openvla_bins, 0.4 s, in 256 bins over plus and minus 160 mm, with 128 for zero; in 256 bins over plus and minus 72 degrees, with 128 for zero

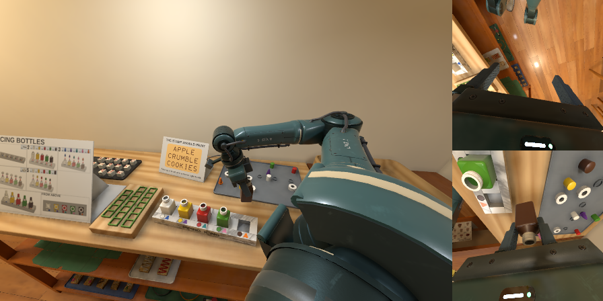R 71 130 526, 37 78 50, -2 -54 84, 39. L -318 211 114, 0 85 52, -67 39 -63, 110. Base. Head -48 31. Camera 519, 0 -85 -52

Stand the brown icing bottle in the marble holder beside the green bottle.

120 166 93 128 146 139 2 128 128 128 128 128 128 255 128 128 128 128 128
